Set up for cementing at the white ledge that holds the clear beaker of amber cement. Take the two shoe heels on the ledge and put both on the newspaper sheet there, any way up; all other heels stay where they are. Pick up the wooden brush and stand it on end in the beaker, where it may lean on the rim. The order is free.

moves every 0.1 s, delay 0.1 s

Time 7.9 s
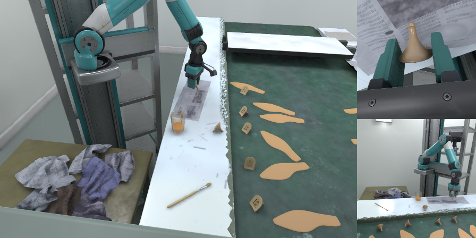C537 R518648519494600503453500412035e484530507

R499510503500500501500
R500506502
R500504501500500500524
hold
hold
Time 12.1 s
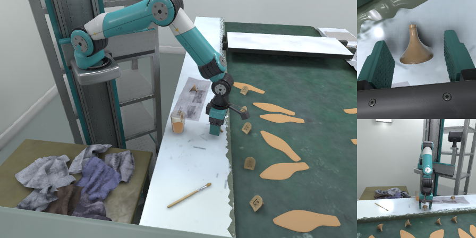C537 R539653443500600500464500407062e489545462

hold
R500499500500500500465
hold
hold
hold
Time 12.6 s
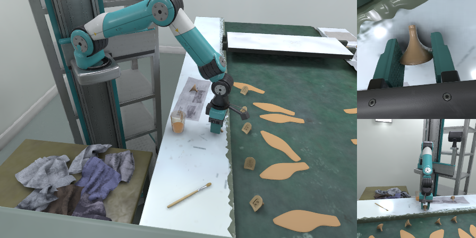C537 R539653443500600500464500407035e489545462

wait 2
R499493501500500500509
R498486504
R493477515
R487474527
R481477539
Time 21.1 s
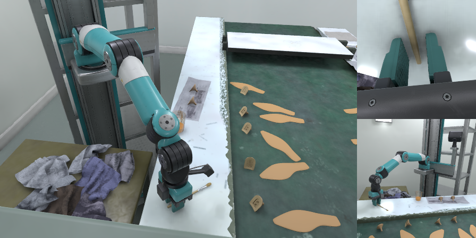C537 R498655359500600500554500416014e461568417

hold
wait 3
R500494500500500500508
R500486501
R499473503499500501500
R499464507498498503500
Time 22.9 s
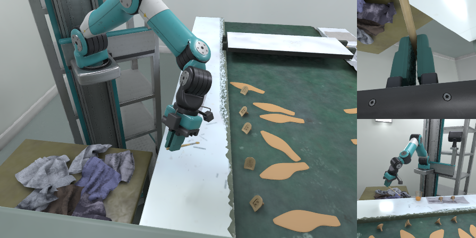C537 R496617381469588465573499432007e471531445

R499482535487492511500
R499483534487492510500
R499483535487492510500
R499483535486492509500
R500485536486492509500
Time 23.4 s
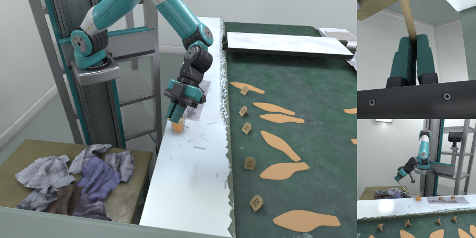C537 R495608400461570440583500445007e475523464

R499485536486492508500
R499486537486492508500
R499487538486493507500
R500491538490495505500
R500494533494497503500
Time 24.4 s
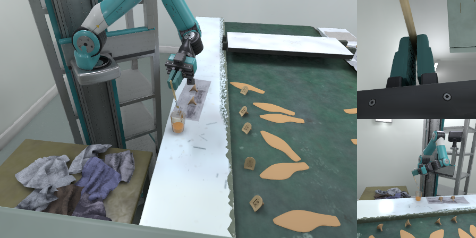C537 R495598431464539415592500461007e480523491

hold
R500507501
R500515502
R501527502
R501535503
R502537503
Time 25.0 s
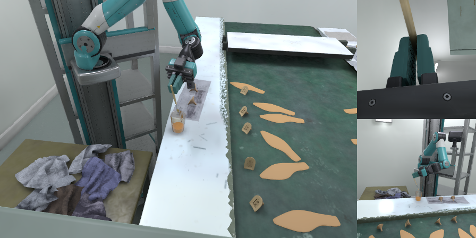C537 R495604432464540416592500461007e483527492

R502535504
R501528503
R501521502
R501515501
R500509501
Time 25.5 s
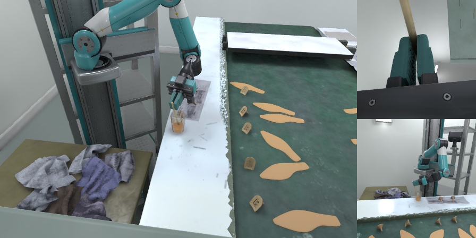C537 R495621433464539416592500461007e491539493

hold
R500501500
hold
hold
R500499500500500500533
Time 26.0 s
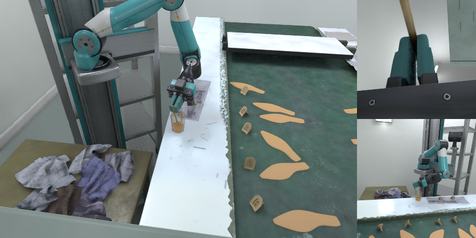C537 R495623433464540416592500461007e492541493

hold
hold
hold
R500500501500500500508
R502498505
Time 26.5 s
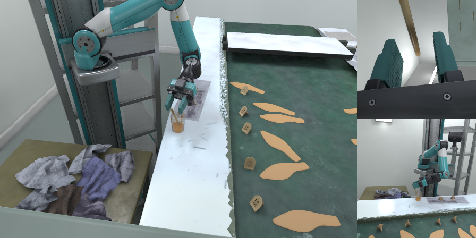C537 R495623433464540416592500461040e492541493

R504495510500500500521
R507488517
R510480523500500500526
R512471528
R511468527
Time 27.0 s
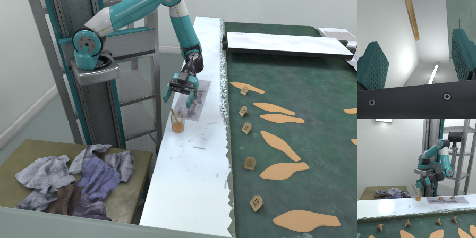C537 R498618440464540416592500461089e490538498

R509470521
R506474515
R504481510
R502489506
R501495502
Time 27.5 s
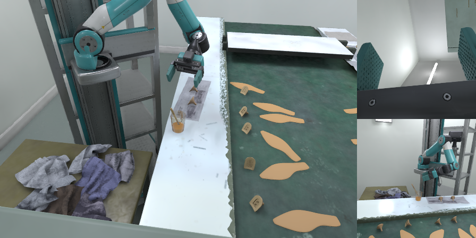C537 R503604451464540416592500461094e484530505

hold
hold
hold
hold
hold
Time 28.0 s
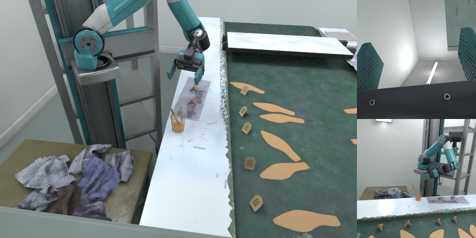C537 R503602452464540416592500461094e484530505

hold
hold
hold
hold
hold
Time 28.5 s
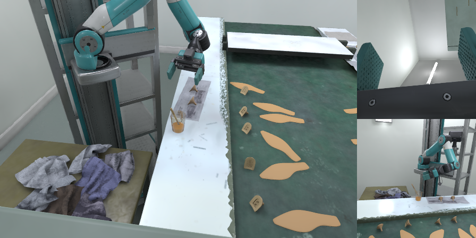C537 R503602451464540416592500461094e484530505

hold
hold
hold
hold
hold
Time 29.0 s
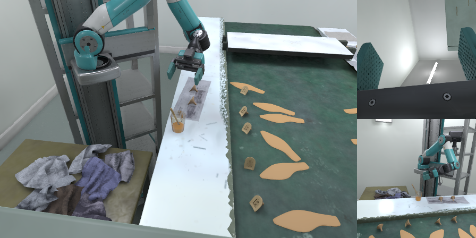C537 R503602451464540416592500461094e484530505

done
